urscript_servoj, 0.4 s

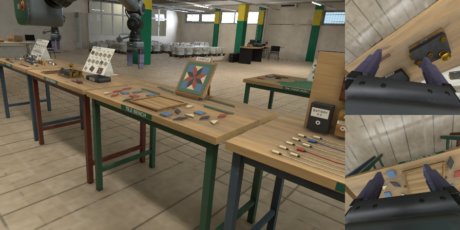R joints -25 100 8 122 -71 -1 125, 332 -450 280, 0 0 -100, 0 100 0, 94. L joints 85 61 -140 14 -68 51 17, 339 818 273, 1 0 -100, 62 79 0, 94. Torso joints 630. Base. Camera -462 -1666 460, 63 71 -30, 76 -65 5
servoj([-0.4304, 1.7524, 0.1475, 2.1286, -1.2394, -0.0101, 2.1797]) # right
rq_move(0) # right
servoj([1.4841, 1.0663, -2.4442, 0.2441, -1.1796, 0.8974, 0.2917]) # left
rq_move(0) # left
set_torso([0.630])
set_base([0.000, 0.000, 0.0000])

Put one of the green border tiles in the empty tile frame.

servoj([-0.4290, 1.7510, 0.1465, 2.1291, -1.2403, -0.0104, 2.1795]) # right
servoj([1.4835, 1.0660, -2.4432, 0.2434, -1.1811, 0.8949, 0.2907]) # left
set_base([0.009, -0.034, -0.2088])
